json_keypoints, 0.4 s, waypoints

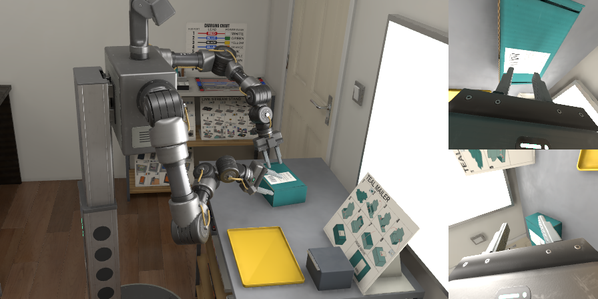R 499 -188 955, 91 1 -42, -42 -1 -91, 61. L 588 0 939, 26 -26 -93, 96 0 27, 39. Base. Camera -245 -1581 1821, 33 84 -43, 94 -34 5
{"right": {"points": [389.9, -189.0, 1005.1, 515.7, -188.1, 991.3, 481.8, -188.5, 918.1]}, "left": {"points": [557.7, 31.9, 1050.2, 617.1, 0.2, 946.5, 559.9, 0.2, 930.8]}, "base": [0.0, 0.0, 0.000]}

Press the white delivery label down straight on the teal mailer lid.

{"right": {"points": [389.9, -188.6, 1005.2, 515.8, -187.8, 991.4, 482.0, -188.3, 918.2]}, "left": {"points": [564.4, 61.7, 1109.7, 633.2, 39.5, 1005.9, 555.9, 39.5, 985.5]}, "base": [-0.1, 0.0, 0.000]}
